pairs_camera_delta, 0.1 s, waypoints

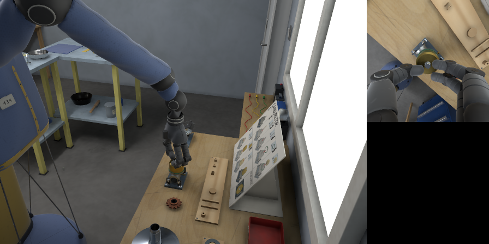R -33 154 1161, -2 87 50, 51 44 -74, 16, tips 0 -20 159, 15 18 161, -15 18 160. Base. Camera 810, 2 -87 -50

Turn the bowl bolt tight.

position x=+0 y=+1 z=+0 rotation rx=+0.0 ry=+0.3 rz=+0.2 grip=-1 thumb thumb_x=+0 thumb_y=+1 thumb_z=+0 index index_x=+0 index_y=+0 index_z=+1 middle middle_x=+0 middle_y=+0 middle_z=+0 | base forward=+0 left=+0 turn_left=+0.0
